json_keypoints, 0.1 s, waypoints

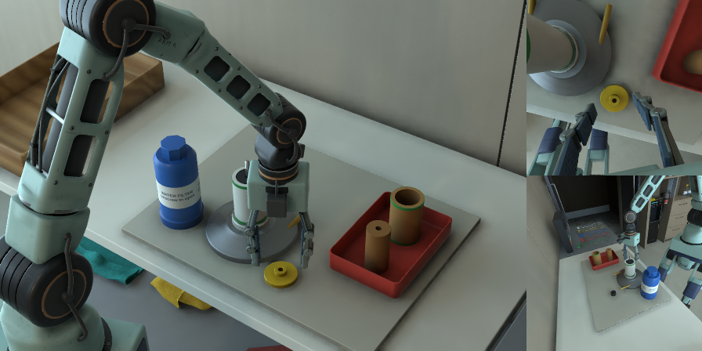R 364 -235 66, -1 1 -100, 18 -98 -1, 69. Base. Camera -664 -538 1116, 74 23 -63, 27 -96 -4
{"arm": {"points": [364.5, -235.7, 185.6, 355.7, -190.6, 66.1, 371.5, -278.4, 65.1]}, "base": [0.0, 0.0, 0.000]}

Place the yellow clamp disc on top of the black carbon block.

{"arm": {"points": [364.0, -235.9, 167.9, 357.9, -204.5, 48.2, 368.6, -265.1, 47.6]}, "base": [0.1, -0.1, 0.000]}
